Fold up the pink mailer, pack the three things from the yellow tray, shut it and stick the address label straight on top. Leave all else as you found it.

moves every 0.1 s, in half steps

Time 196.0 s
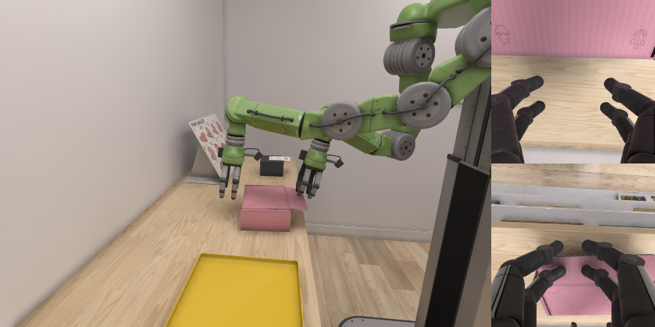C515 R548590475476597501494500400021t518481646i518519647m482518646r482482646e632554499 L485587469489599500494499400075t518546646i518455647m482454647r482546646e561525432

R498508499500500497500 L516544499
R494516498500500493500r500499500 L521528498
R490522500 L514516498
R484524501500500497500
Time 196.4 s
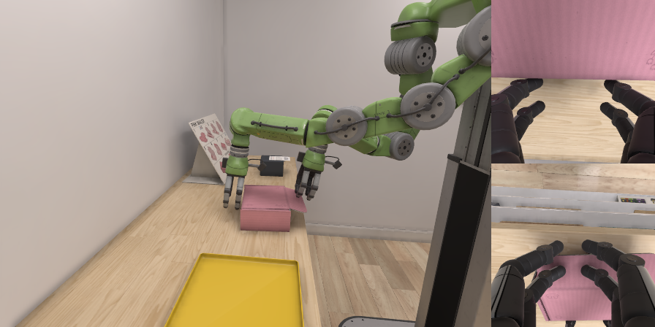C515 R547591475478598501494500400021t518481646i518519647m482518646r482482646e630554498 L488595468488599500494499400075t518546646i518455647m482454647r482546646e564528432

R482524502r500499501
R483522503
R497524500m500502502
R513528499m500502502
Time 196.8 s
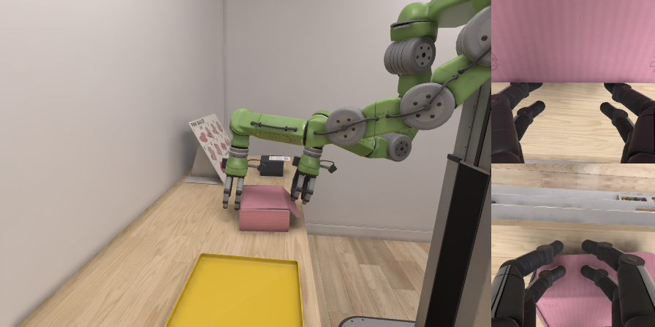C515 R544595475478598501494500400021t518481646i518519647m482517645r482482646e628555497 L488595468488599500495500400075t518546646i518454647m482454647r482546646e564528432

R517538500501500496500m500503502
R512542501501500491500
R502534501500500493500m500505503r500498502
R487516501m500505502r500499501
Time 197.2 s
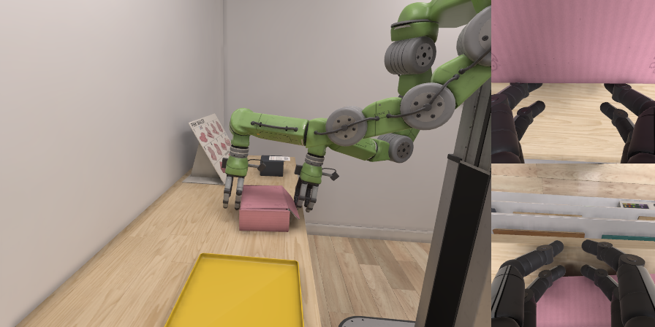C515 R547603475482598501495500400021t518481646i518519647m482518647r482481647e630556498 L488595468488599500495499400076t518546646i518454647m482454647r482546646e563528432

R483498500
R483488500
R480476501 Lt501500500
R480468501m500501500r500500499
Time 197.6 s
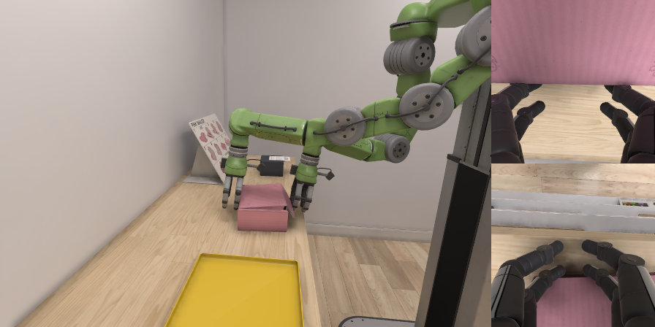C515 R543602476483598501495500400021t518481646i518519647m482520648r482481647e626556497 L488595468488599500495499400076t518546646i518454647m482454647r482546646e563528432

R483460500
R484452501m500500499
R487448501
R492450501m500499499
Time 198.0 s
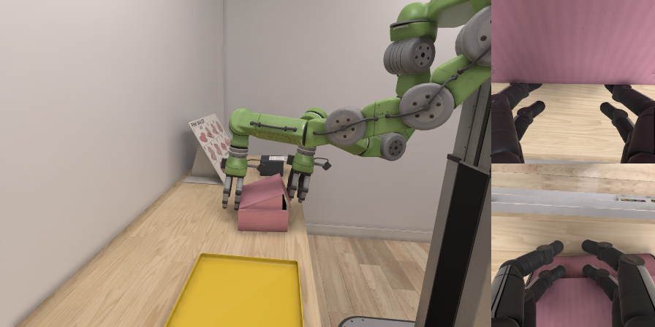C515 R540593476482598501495500400021t518481646i518519647m482520647r482482646e622553496 L488595468488599500495499400076t519546646i518454647m482454647r482546646e563528432

R487464501501502498500
R477480501501500496500m500499500
R467490502m500499500
R462496503500500497500m500499500
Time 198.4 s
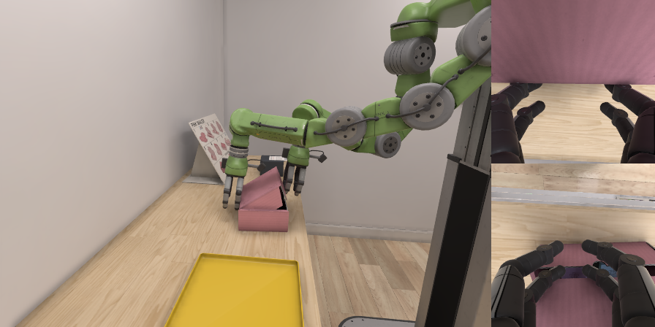C515 R536588476485599501495500400021t518481646i518519647m482519647r482481646e616551494 L488595468488599500495499400076t519546646i518454647m482454647r482546646e564528432

R474506502500502497500m500499500
R492516501
R503524500 Lt499500500
R504524498m500499500
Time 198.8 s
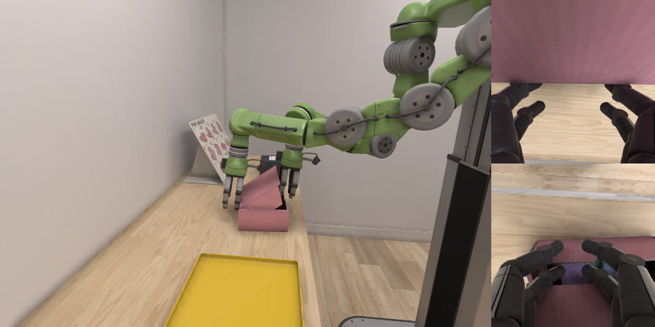C515 R532591476486599501494500400021t518481646i518519647m482519647r482481646e613551494 L488595468488599500495499400076t519546646i518454647m482454647r482546646e564528432

R501516498
hold
Re488540496
Re488540496
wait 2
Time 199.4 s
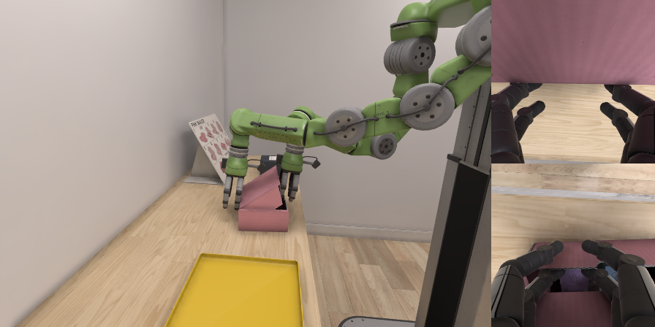C515 R532593476486599500494500400021t518481646i518519647m482518646r482481646e614552494 L488595468488599500495499400076t518546646i518454647m482454647r482546646e564528432

Rt500498500i500502500m500502500r500498500 L498478496
Rm500503500 L495454494t501500500i500499500
L501438488502500501500
R503500500m500503500r500498500 L514434480i500500501
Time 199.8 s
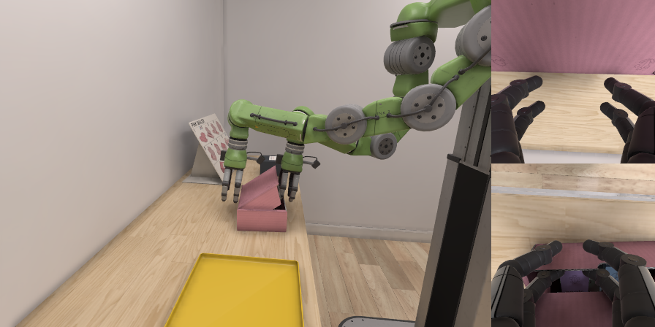C515 R532593476486599500494500400025t518479646i518520647m482520646r482480646e613552494 L487587467487599501495500400076t519546646i518454647m482454647r482546646e564527431

L531434473500500503500i500501500
Rm500502501 L546442466i500501500
L552466463
Rr500499501 L553492466
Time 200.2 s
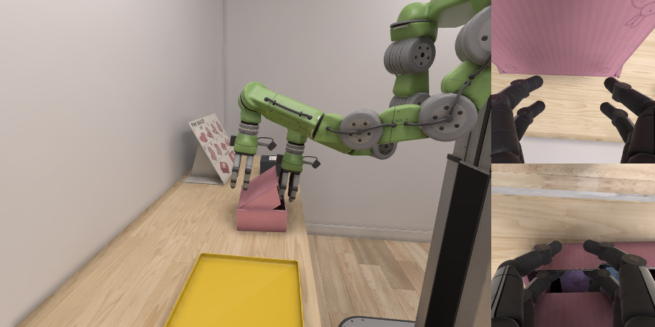C515 R533593476486599500494500400025t518479646i518521647m482521647r482479646e614552494 L496575461486599501495501400075t519546646i518454647m482454647r482546646e572530426

L543514476
Rr500499501 L531522487
L521520495
Rr500499500 L516516499
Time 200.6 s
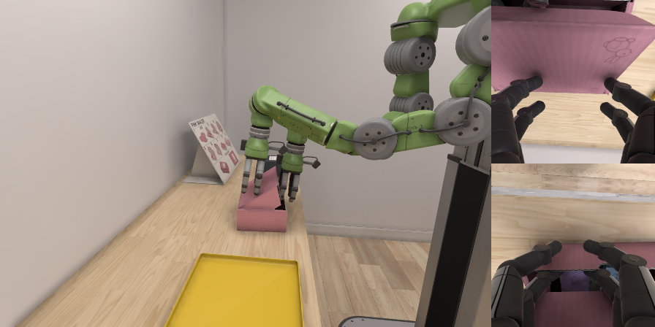C515 R533594476486599500494500400025t518479646i518521647m482521647r482479647e614552494 L503578458485599501495500400075t519546646i518454647m482454647r482546646e578535423

Rm500501500 L516520499
L516520499498500499500
L513516499
R501494498500500503500m500500499r500500499 L511514498i500499500
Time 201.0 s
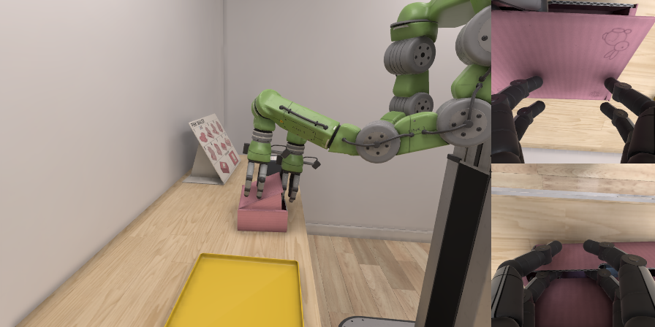C515 R533594476486599501494500400025t518479646i518521647m482522647r482478647e614552494 L504580457486599501495500400075t519546646i518454646m482454647r482546646e580536422

R501488498500500507500r500501499 L510514500
R504478498500498510500 L508512499
R509470497501498516500r500501500 Lt499500500
R517466497502500521500
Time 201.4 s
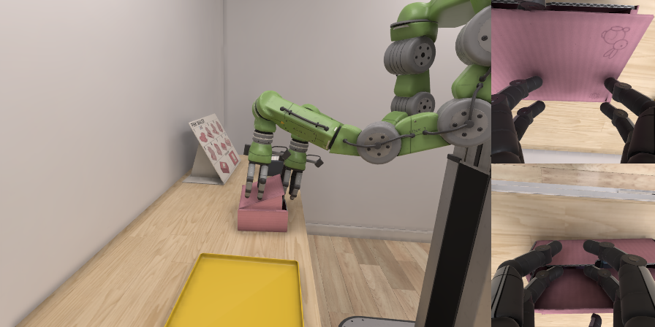C515 R533591476481598501495500400025t518479646i518521647m482522646r482478646e618553495 L505581457486599501496500400076t519546646i518454646m482454647r482546646e581537422

R527462497502500526500m500499500
R536458498501500530500 L507508500
R539456507503500531500 L507510500t501500500i500500501
R537456521501500530500 L507512500
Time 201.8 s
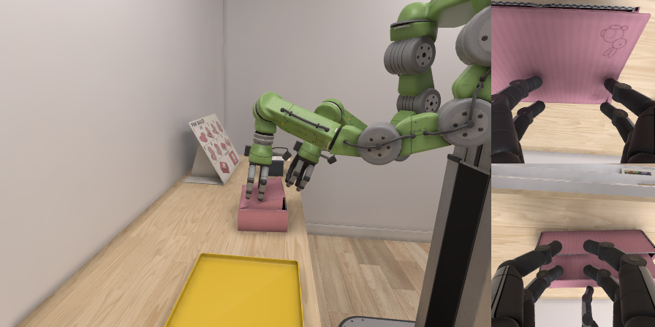C515 R540581476459591502495500400025t518479646i518521647m482521646r482479646e632555499 L506582457486599501495500400076t518546646i518454646m482454647r482546646e581537422

R515460545501500523500 L508518499
R492468568501500516500 L508518499
R481472572501500513500 L506518499
R484474565500502510500 L504518501
